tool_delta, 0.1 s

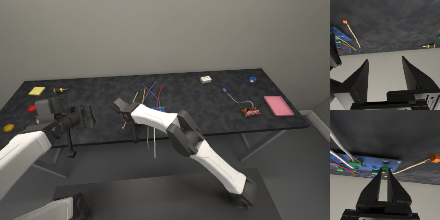R -164 668 448, -3 72 70, -100 3 -7, 14. L -367 537 341, -7 64 77, -100 0 -9, 75. Head -5 52. Camera 1499, 0 79 61, 100 0 0

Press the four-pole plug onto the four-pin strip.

R501500501500500500490 L500500500500500500500
